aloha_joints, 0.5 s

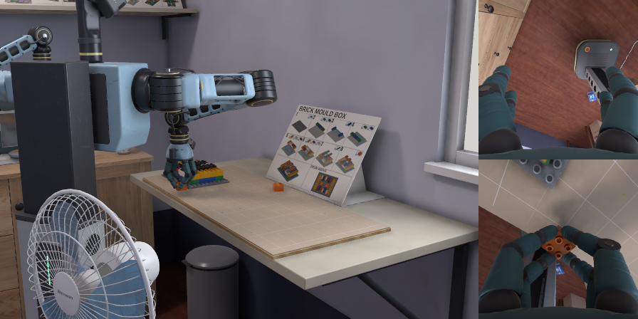R joints 92 42 -113 131 -104 73 0, 315 -110 50, 0 0 -100, 3 -100 0, 2, tips 20 -8 129, 19 11 130, -19 11 130, -19 -10 130. L joints 96 104 -65 125 -72 116 -65, 286 420 298, 0 0 -100, 0 -100 0, 112, tips 19 66 131, 19 -66 131, -19 -66 131, -19 66 131. Torso joints 733. Base. Camera -1150 -1039 510, 88 43 -22, 44 -90 -1
[1.670, 1.816, -1.128, 2.183, -1.261, 2.019, -1.138, 1.00, 0.019, 0.066, 0.131, 0.019, -0.066, 0.131, -0.019, -0.066, 0.131, -0.019, 0.066, 0.131, 1.602, 0.728, -1.975, 2.292, -1.820, 1.273, 0.000, 0.02, 0.020, -0.008, 0.129, 0.019, 0.011, 0.130, -0.019, 0.011, 0.130, -0.019, -0.010, 0.130, 0.733, 0.000, 0.000, 0.000]

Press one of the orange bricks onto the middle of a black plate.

[1.665, 1.823, -1.137, 2.189, -1.267, 2.006, -1.142, 1.00, 0.019, 0.066, 0.131, 0.019, -0.066, 0.131, -0.019, -0.066, 0.131, -0.019, 0.066, 0.131, 1.681, 0.548, -1.812, 1.924, -1.548, 1.367, -0.336, 0.00, 0.018, 0.012, 0.118, 0.019, -0.022, 0.108, -0.019, -0.023, 0.106, -0.019, 0.023, 0.107, 0.737, 0.000, 0.000, 0.000]
